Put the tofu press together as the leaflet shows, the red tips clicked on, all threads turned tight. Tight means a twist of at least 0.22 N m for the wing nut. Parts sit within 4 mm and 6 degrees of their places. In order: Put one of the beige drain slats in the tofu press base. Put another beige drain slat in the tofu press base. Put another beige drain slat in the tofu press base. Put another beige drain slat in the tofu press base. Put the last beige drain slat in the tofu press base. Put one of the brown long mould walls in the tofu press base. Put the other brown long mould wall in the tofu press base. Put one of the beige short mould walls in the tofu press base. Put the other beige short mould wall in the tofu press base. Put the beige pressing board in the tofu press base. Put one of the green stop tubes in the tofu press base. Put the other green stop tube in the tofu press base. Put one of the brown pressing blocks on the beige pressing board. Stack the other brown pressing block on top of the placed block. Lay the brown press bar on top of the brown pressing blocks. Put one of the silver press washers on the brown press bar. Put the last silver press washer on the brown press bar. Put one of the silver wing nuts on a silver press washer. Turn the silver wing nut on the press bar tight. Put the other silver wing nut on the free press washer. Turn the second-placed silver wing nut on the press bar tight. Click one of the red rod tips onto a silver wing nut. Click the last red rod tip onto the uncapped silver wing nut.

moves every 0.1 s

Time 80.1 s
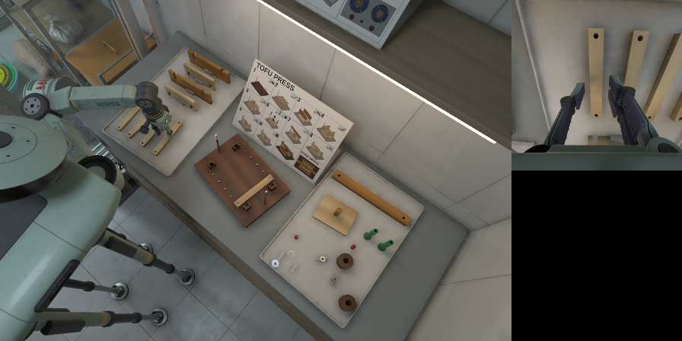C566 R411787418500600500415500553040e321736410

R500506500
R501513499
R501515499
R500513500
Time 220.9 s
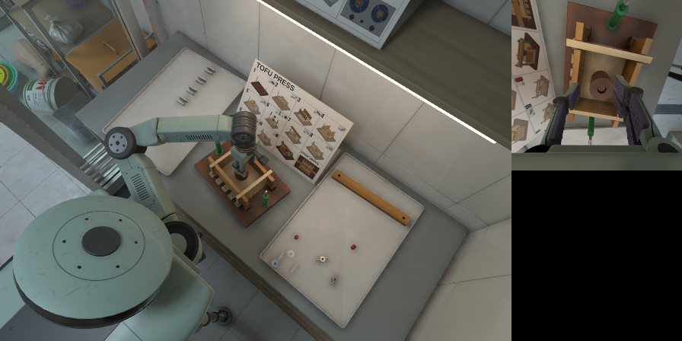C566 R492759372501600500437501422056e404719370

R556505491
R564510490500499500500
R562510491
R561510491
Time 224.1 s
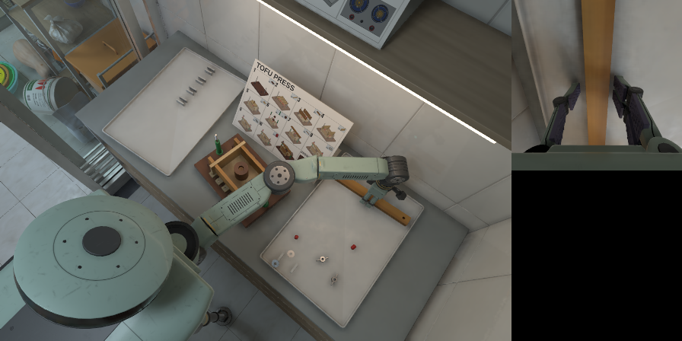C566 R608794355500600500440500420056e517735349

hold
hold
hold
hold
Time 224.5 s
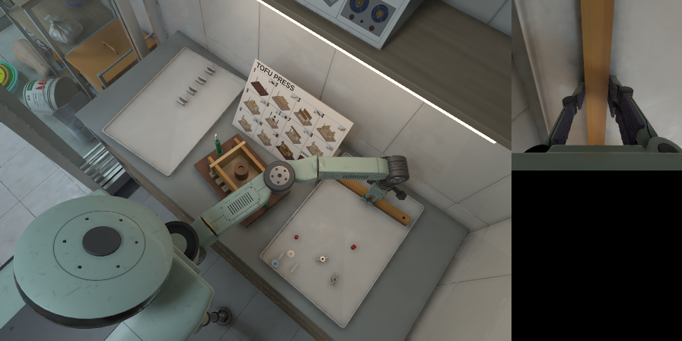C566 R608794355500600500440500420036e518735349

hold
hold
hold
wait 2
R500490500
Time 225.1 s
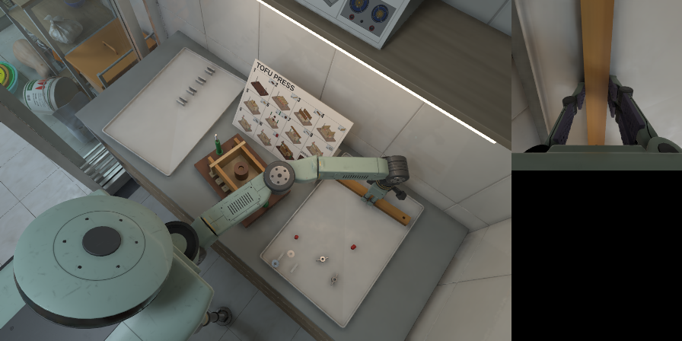C566 R608794355500600500440500420035e518735349

R500477500
R498461499
R496448498
R491440496500501500500
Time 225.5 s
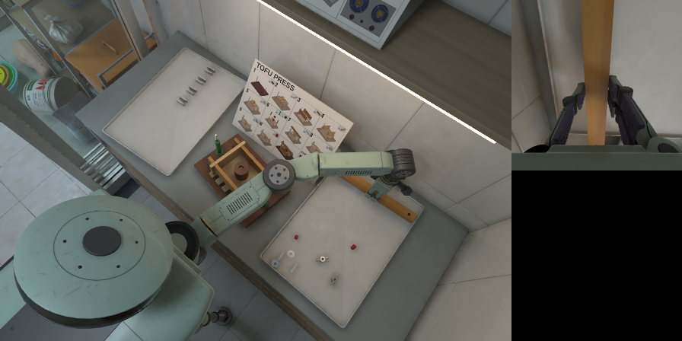C566 R607778355501600500440500420035e517728347

R486437494
R477439491500501501500
R469446488500502501500
R459455483500503500500
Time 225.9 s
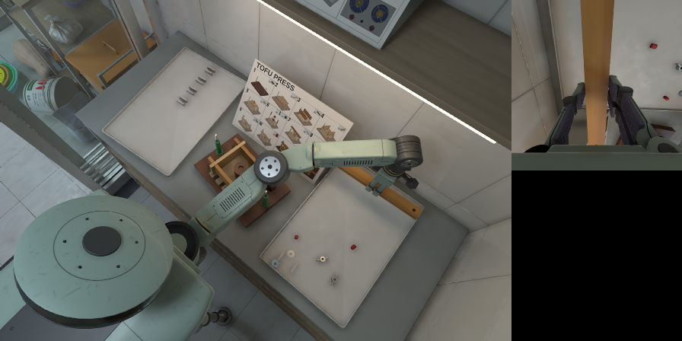C566 R600755352501600500438501421035e510714350

R450465479499503500500
R444480477499503501500
R441491477499503502500
R439499479499503502500
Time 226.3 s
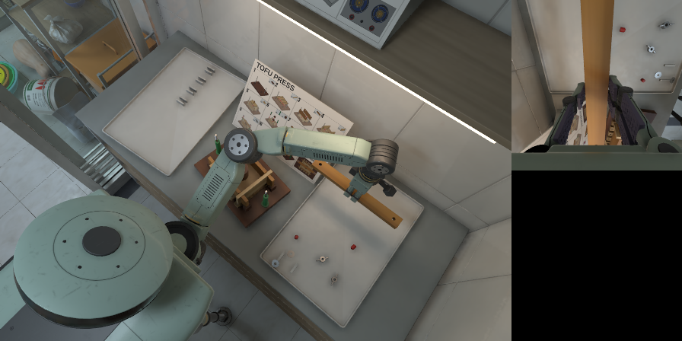C566 R575743341502600501434502425035e489705362

R437502483498504502500e456505527
R434503489498504501500e453512528
R436503498499503501500e450509523
R436504507499503502500e446508519
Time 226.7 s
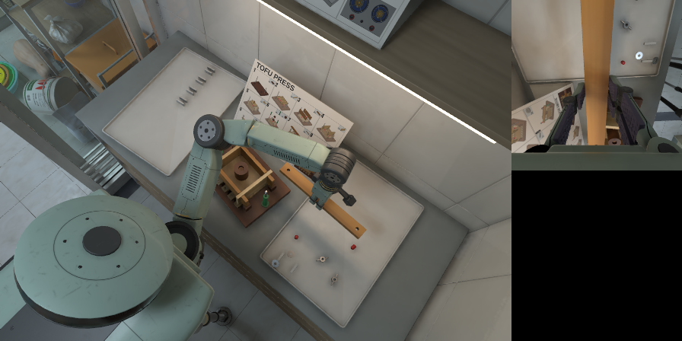C566 R547743336502600500430502428035e468707373

R437504515499503502500e441509516
R439504524499503501500e437509511
R441503531499503501500e436514507
R446502535499503501500e441519504
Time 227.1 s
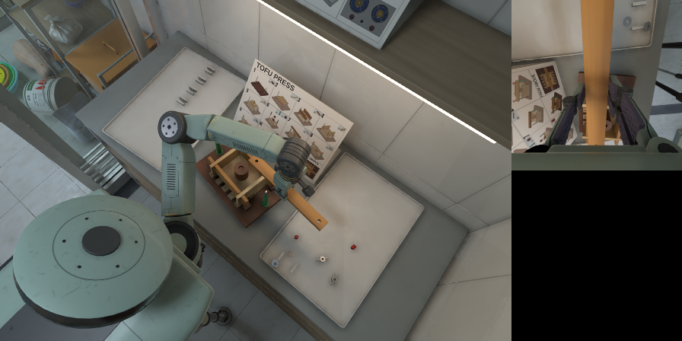C566 R521745345501600500427501431035e441711378

R447503541500503501500e438513496
R450503542500502501500e437502486
R450503542500502501500e438498479
R454503538500502501500e448500479
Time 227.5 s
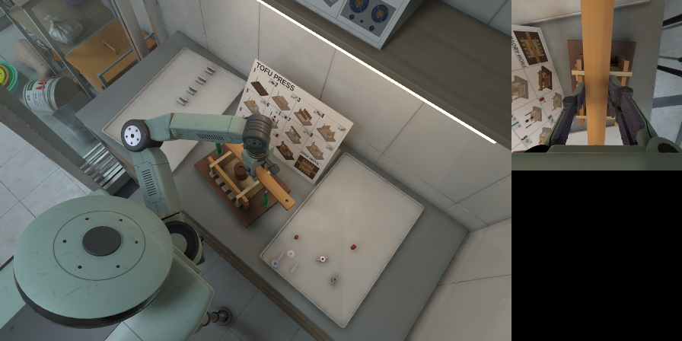C566 R499746363501600499424500434035e413715373

R460505534e457501480
R474510522500501500500e471498483
R488514510e485499490
R497511503
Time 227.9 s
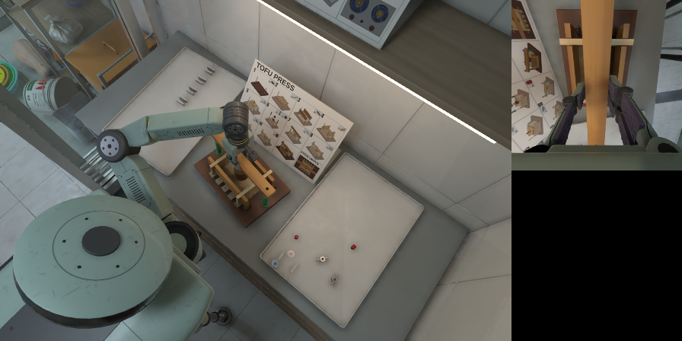C566 R487750373501600499423500436035e400715367

R500504501
hold
hold
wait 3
R499500500
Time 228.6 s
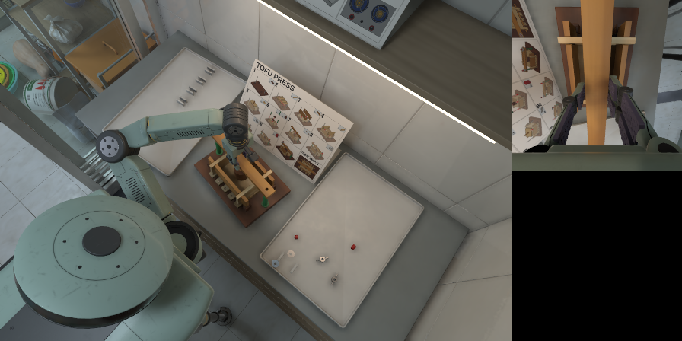C566 R487751373501600499423500436035e400715366

R498501501
R498502501
R498503501
R499504500
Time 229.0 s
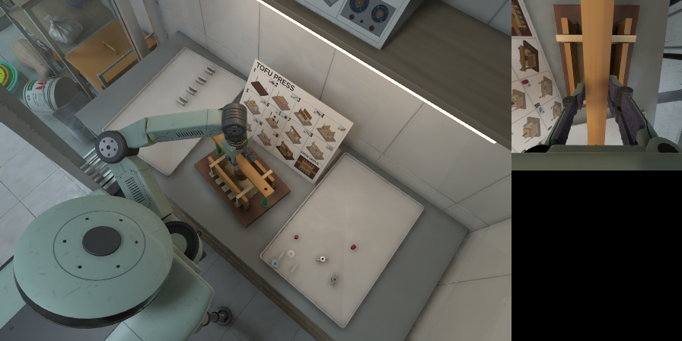C566 R486753373501600499423500436035e399716366

R500504500
R500504500
R500505500
R500503500
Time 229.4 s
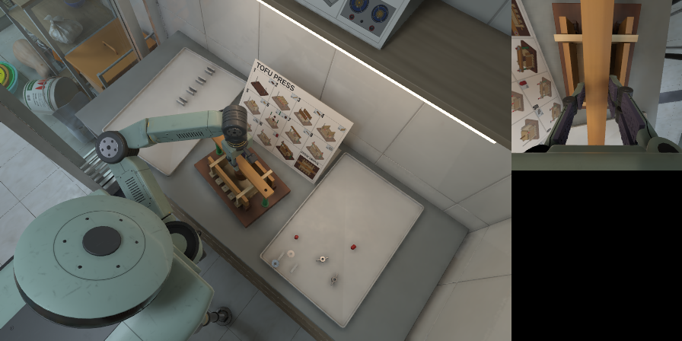C566 R486754373501600499423500436035e399717367

R500501500
hold
hold
hold
R500508500
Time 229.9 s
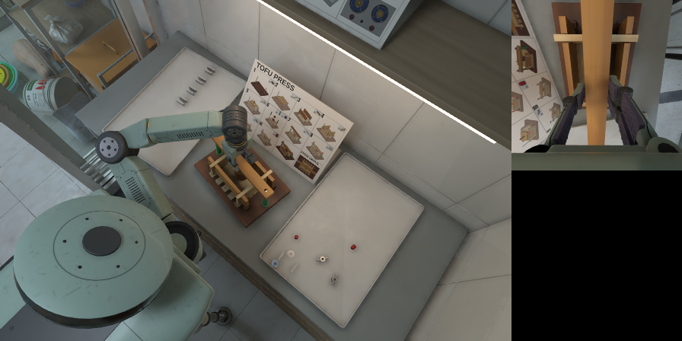C566 R486755373501600499423500436035e399717367

R500517500
R500521500
R500519500
R500514500
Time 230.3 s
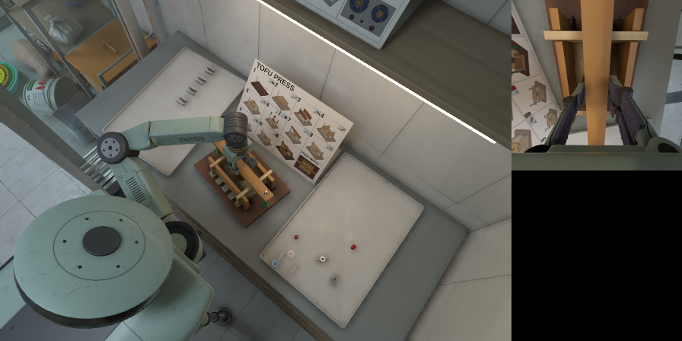C566 R486763373501600499423500436035e398721367

R500508500
hold
hold
R500501500500500500510
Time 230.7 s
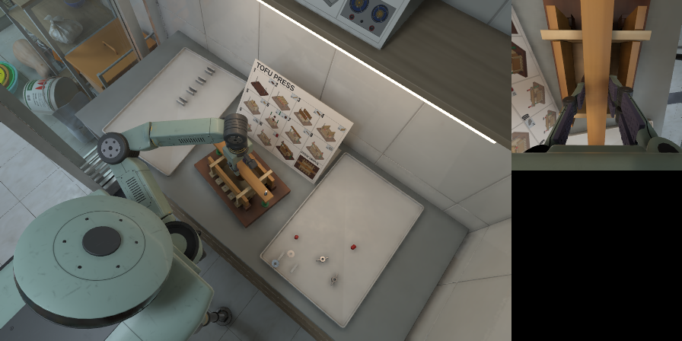C566 R486765373501600499423500436036e397722368

hold
R500500500
hold
R500498500
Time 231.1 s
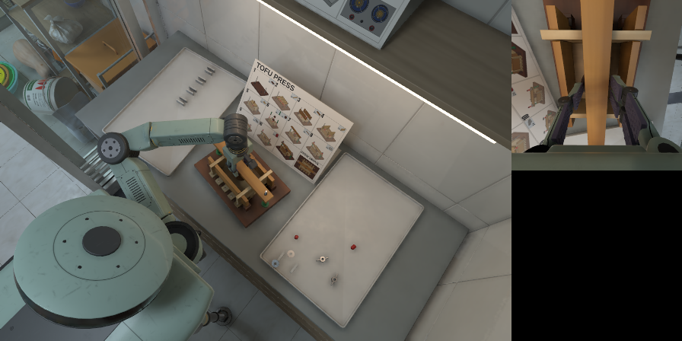C566 R486765373501600499423500436046e397722368

R500490500
R500480498500499500492
R501474490500495500500
R502475478500489500500
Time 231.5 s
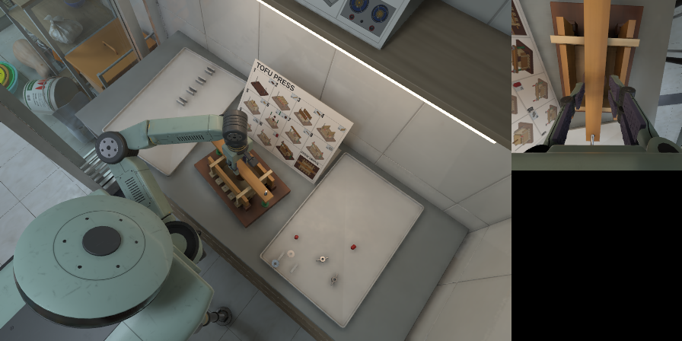C566 R486758372501600499426500433041e398718367

R504490461500481500500
R506506446500474500500
R509514440500471500500e509484498
R512515440499470500500e522498513
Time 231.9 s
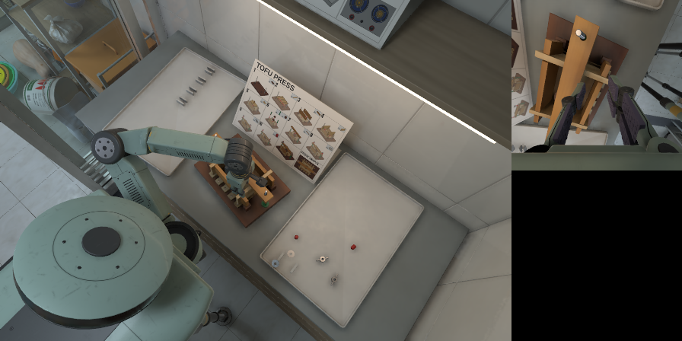C566 R489757351501600501453501412038e400709363

R517516441499470500500e538506525
R522517443499470500500e554508530
R529516446499471500500e570507530
R536516449498473500500e583507525
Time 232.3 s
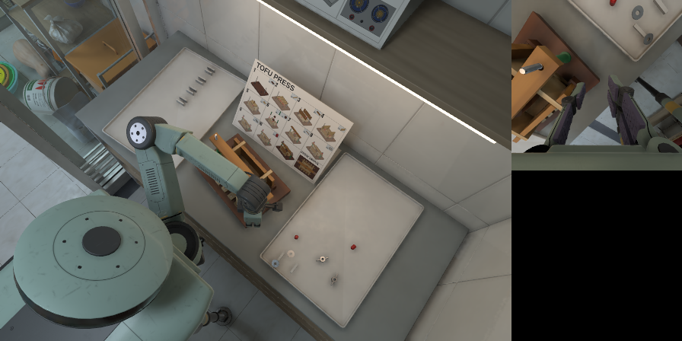C566 R500765324500600501501501400038e422710374

R545516455499475499500e592511518
R550516462499477499500e589511506
R552519466499479499500e584513497
R550524469499481499500e572512491
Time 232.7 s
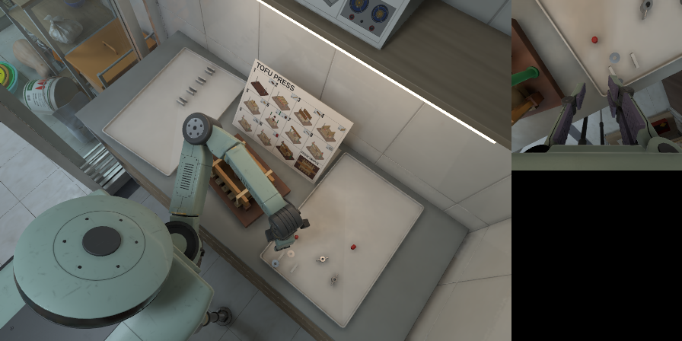C566 R521773308499600501534501406038e461714378

R539533477499486499500e551510490
R527540485499491499500e534512493
R513535493500495499500
R505526498
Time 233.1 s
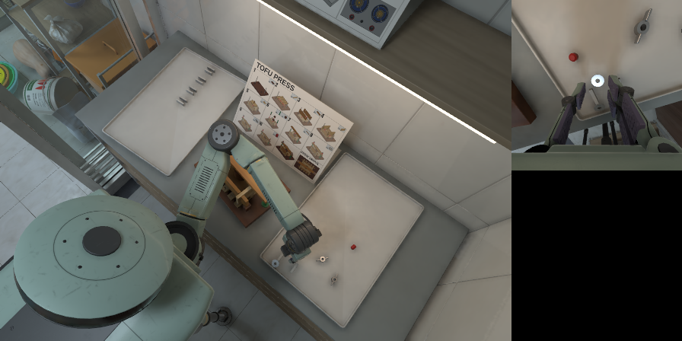C566 R531788302499600501545501411038e478718375

R501514500
hold
hold
hold
hold
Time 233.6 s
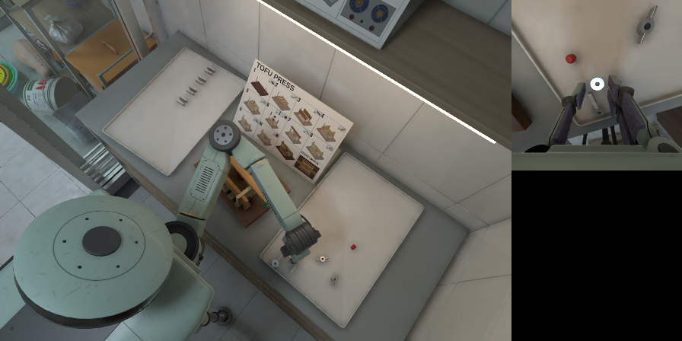C566 R531790302500600500545500411038e479719375

R501507500500500500497
R501513499
R501512499
R500508499
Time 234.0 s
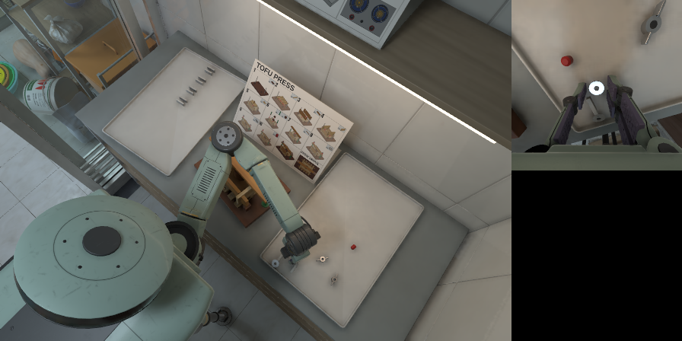C566 R532794302500600500545500411035e480721375

R500504500
hold
R500503500500500500500
R500503500500500500490
R500503500500500500490
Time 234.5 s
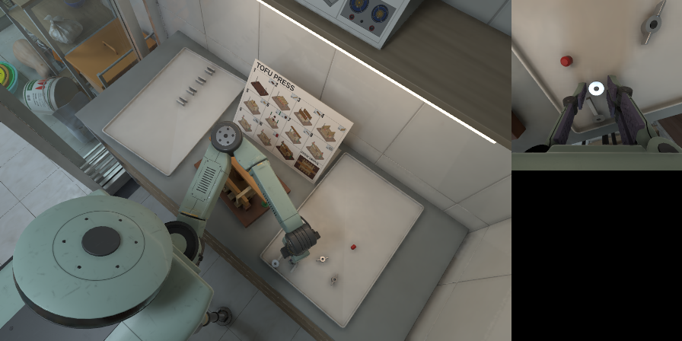C566 R532794302500600500545500411034e480721375

R500503500500500500490
hold
R499502500500500500492
hold
